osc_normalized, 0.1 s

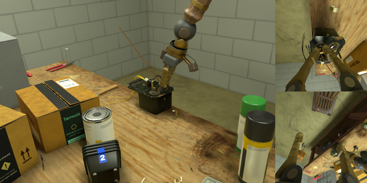R 363 21 379, 0 0 -100, 0 100 0, 100. L 564 300 106, 35 -5 -93, 15 99 0, 10. Camera 322 1119 468, 36 -83 -42, -93 -37 -6

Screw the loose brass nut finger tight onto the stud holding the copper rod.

[0.000, 0.000, 0.000, 0.000, 0.000, 0.000, -1.00, 0.005, 0.005, 0.000, 0.001, 0.001, -0.259, 0.85]
